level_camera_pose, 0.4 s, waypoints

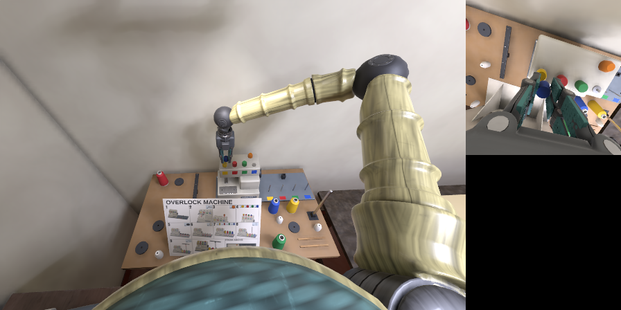R -34 621 589, 0 100 0, 100 0 5, 22. Base. Head -13 46. Camera 921, 0 72 70, 100 0 0
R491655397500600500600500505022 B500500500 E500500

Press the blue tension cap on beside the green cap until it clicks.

R521658401500600500600500505012
